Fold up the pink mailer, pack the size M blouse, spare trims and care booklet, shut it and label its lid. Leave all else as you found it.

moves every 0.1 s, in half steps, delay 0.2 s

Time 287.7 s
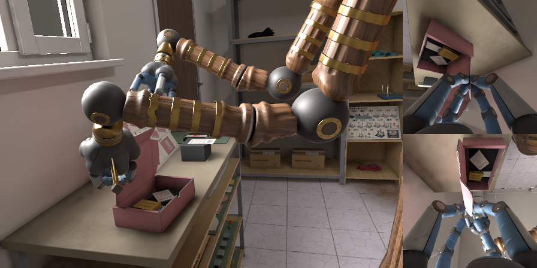C514 R456540481474577441547457423036t500472679i527500679m500528679r472500679e568526500 L438569436478576561450545426004t500510678i511499679m500487678r488500678e557531398

R498528478 Lt497484490
R501522480 Lt497484490
R505520484 Lt497484490
R509518487 Lt497484490
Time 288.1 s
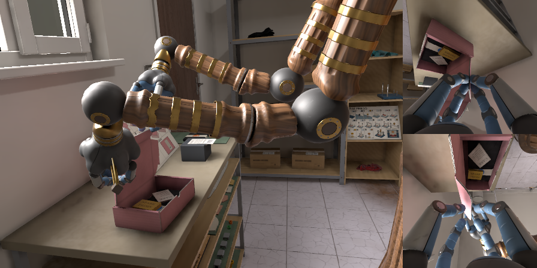C514 R454546476474576441547456423036t500472679i527500679m500528679r472500679e569527498 L438570436478576561450545426004t500510678i511499679m500487678r488500678e557531398

R513516491 Lt497484490
R515514491 Lt497484490r515497491
R515518493 Lt497484490
R515520493 Lt497484490
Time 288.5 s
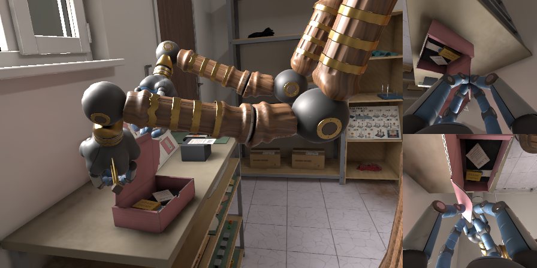C514 R456549474474576441547457423035t500473678i527500679m500528679r472500679e572528496 L438570436478576561450545426004t500510678i512499679m500487678r489500678e557531398

R514522495 Lt497484490m494514491r514498492
R512524495t500496502 Lt497484490
Rt500495503 Lt497484490r515498491
R504512496t500493504i493497498 Lt498484490i477507485m493514492
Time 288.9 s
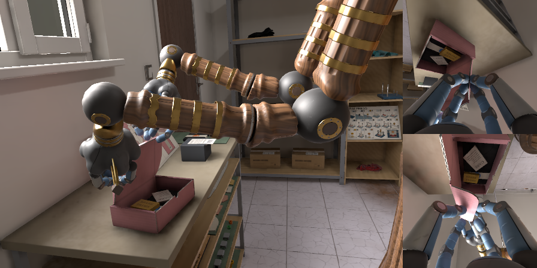C514 R458553473473576441548457423031t500477676i533502681m500528679r472500679e575530495 L438570436478576561450545426004t500511678i512499679m501487678r489500678e557531398

Rt500492504i492496497 Lt498484490
Rt500491505i491496497 Lt498484490r514498492
Rt500490505i491496496 Lt498484490
Rt500490505i490496496 Lt498484490
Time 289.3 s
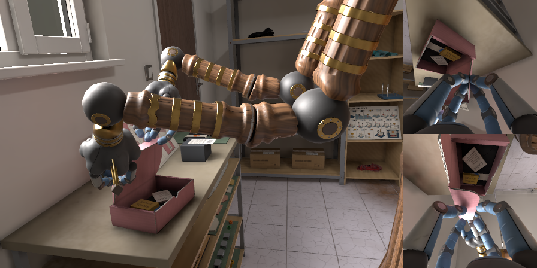C514 R458553473473576441548457423032t500476677i532502681m500528679r472500679e575530495 L438570436477576561450545426004t500511678i512499679m500487678r489500678e557531398

Rt500490504 Lt498484490
R502506498502500502500i493497497 L502498498500500502500t498484490
R502504494505504512500t500489505 L502498494505498512500t498484490i477506485
R503500490507508519500 L501498490509498521500t498484490r513498493
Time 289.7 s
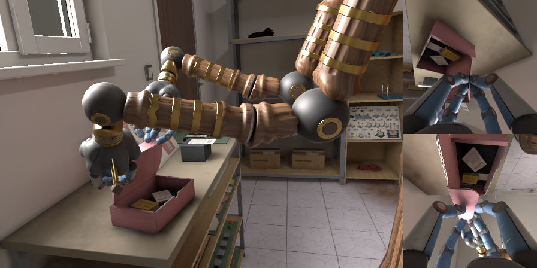C514 R458553473473576442548458423034t500474678i528500679m500528679r472500679e576530495 L437570436477575561449545426004t500511678i512499679m500487678r489500678e557531398

R503494492t500490504 L497496490505508514500t497484490r514498492
R498488500500502500500 L490494493500520502500t497484490r516498490
R490486505498500494500i503501501 L482496499496528496500t497484490
R485484509496500494500i505502502 L478496500494532496500t497485490e416462546
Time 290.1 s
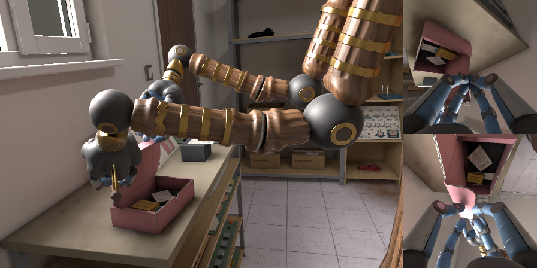C514 R458551471465576445548465420040t500468681i522498676m500528679r472500679e580532493 L437569435475571566441542431004t500510678i511498679m499487678r488500679e557532395

R487482507496500494500t500499500i507501503 L482494499494532496500t497485490r514498492e419462534
R492482505t500506497i507499503 L486492499496530498500t497485490i478508485e424464520
R496484502498500496500t500508497i507498503 L488492497496530498500t497485490
R498492502498500496500i507498503 L490494497496526498500t497485491
